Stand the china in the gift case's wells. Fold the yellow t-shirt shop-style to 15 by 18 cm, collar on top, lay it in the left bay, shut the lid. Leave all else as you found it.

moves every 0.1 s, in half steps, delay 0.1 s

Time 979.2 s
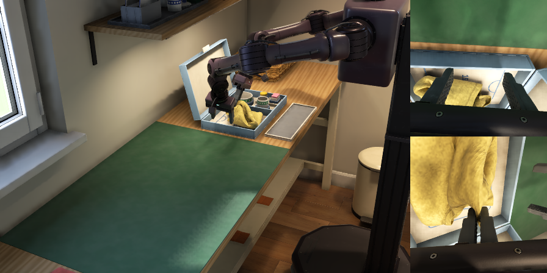C528 R526719739463589472465459416005e620644787 L514722714508591541410490541070e538626623

R483512494
R485512496502502502500
R488514497502502502500
R490516499504500500500
R490516503504500500500
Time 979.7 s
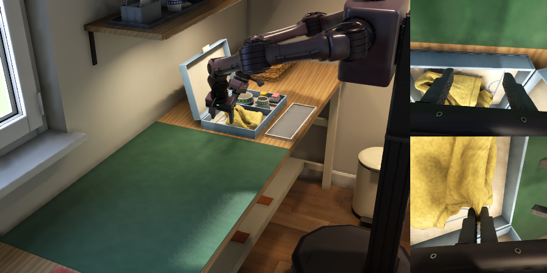C528 R521723738463590475464462415005e616645782 L514722714508591541410490541070e538626623

R492514503504500500500
R494516505504500500500
R494516505504502500500
R497516506
R499512506502500500500
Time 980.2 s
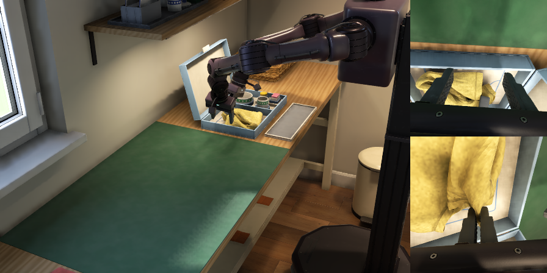C528 R519728739464591479463465414005e612646779 L514722714508591541410490541070e538626623

R499512510
R501510512
R503510512
R505510511
R505510511
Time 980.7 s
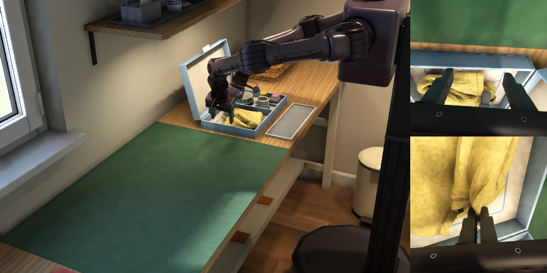C528 R518732742464591480463466413005e612647778 L514722714508591541410490541070e538626623

R505508511
R505508508
R503506506
hold
hold
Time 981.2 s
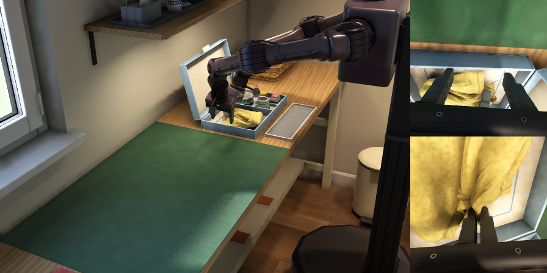C528 R518734744464591480463466414005e613648778 L514722714508591541410490541070e538626623

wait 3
L504498504500500498496
L505500508502500498485
L508500513504500496500
L510500517505502491469
L510500521507502489500
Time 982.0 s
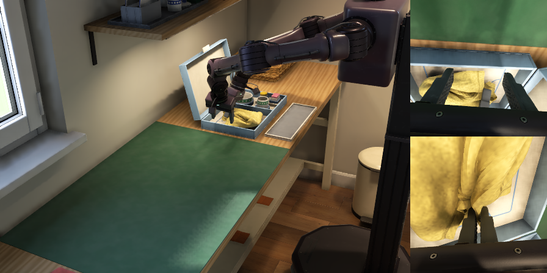C528 R518734744464591480463466414005e612648778 L514722716510590542409491541063e538627625

L513500525509502489476
L513500527509502489500
L513502527509502489491
L513504525507502491500
L513506523503502494500
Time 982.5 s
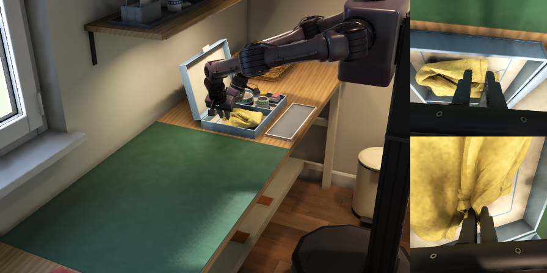C528 R518734744464591480463466414005e612648778 L517723722521585549410498543016e539631629

L512510521502500496500
L512514519
R504500500 L510516517
L510516517502500500497
L510516515
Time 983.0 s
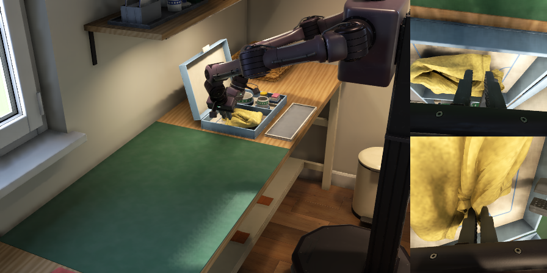C528 R518734744464591480463466414005e613648778 L519727728524583550410500543016e540634635

R502498500 L510514515
L509514511
L509512507
L504510504
L502510502
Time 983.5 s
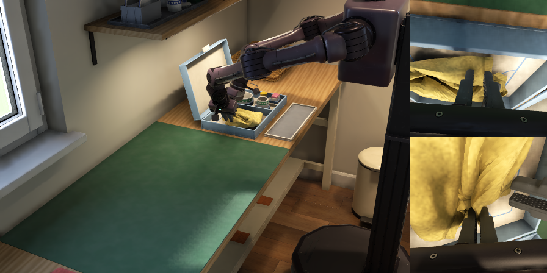C528 R518734744464591480463466414005e613648778 L521731732525583551410500543013e541637639

L502510502
L504510500
L504508500
L502506500
L502504500
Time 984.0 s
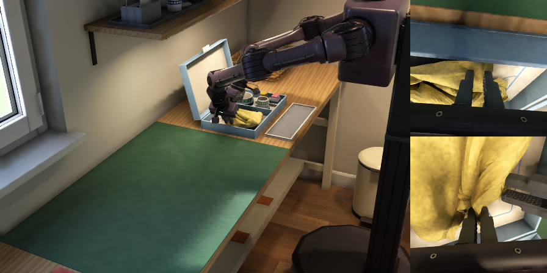C528 R518734744464591480463466414005e613648778 L521734733524583551410500543013e541639640

L504502498
hold
hold
hold
R504498500500500502521
hold
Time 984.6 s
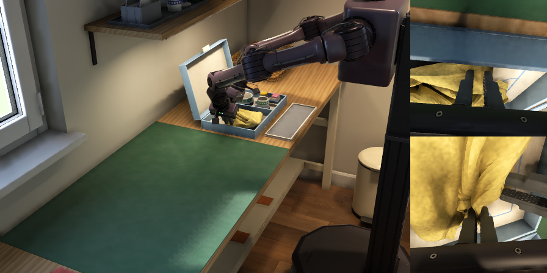C528 R518734744464591480463466414005e613648778 L521735733524583551410500543013e542640641

hold
hold
hold
hold
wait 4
R500500498
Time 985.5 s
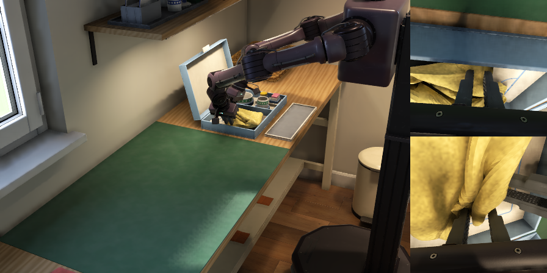C528 R519734744464591480463466414026e613648778 L521735733524583551410500543013e542640641

hold
R502498498
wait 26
R500498500 L502500500
R498498502
R496498502
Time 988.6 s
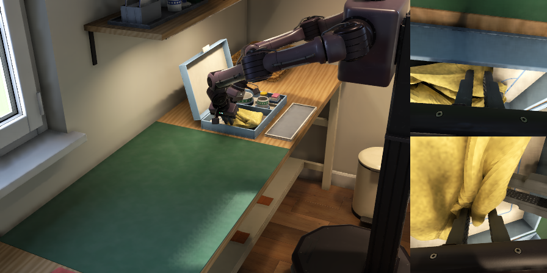C528 R518734744464591480463466414026e613648778 L521735733524583551410500543013e542640641

R496498502
R496498502 L502500498
hold
R500498500
R500498500
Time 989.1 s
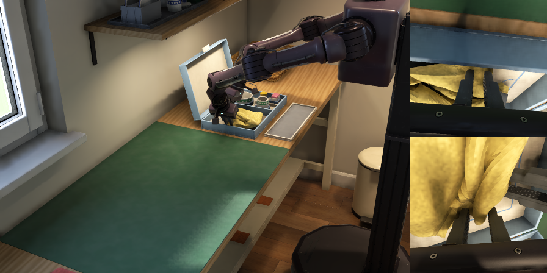C528 R517734745464591480463466414026e612648777 L521735733524583551410500543013e542640641

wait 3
R502498500500500500492
hold
hold
R504498498500500500490
hold
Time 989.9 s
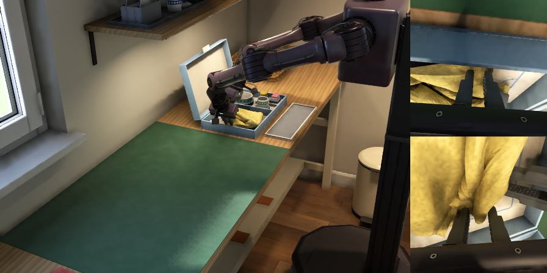C528 R516734745464591480463466414025e611648776 L521735733524583551410500543013e542640641

hold
R502498500500500500494
hold
hold
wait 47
R502498500502500500495
